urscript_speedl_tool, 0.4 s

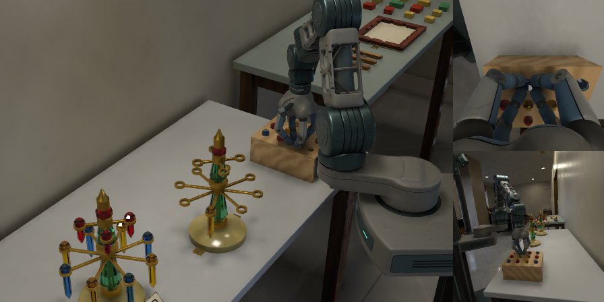R 219 1039 1728, 0 100 0, -21 0 98, 18, tips 0 -19 157, 18 0 157, 0 18 157, -18 0 157. Base. Camera 1142, 1 53 85, 100 -2 0

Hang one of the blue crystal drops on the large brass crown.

speedl(in_tool([0.000, 0.000, -0.120, 0.00, 0.00, 0.00]), a=5)
rq_move(250)
set_thumb([0.000, 0.000, 0.000])
set_index([0.000, 0.000, 0.000])
set_middle([0.000, 0.000, 0.000])
set_ring([0.000, 0.000, 0.000])
set_base([0.000, 0.000, 0.000])
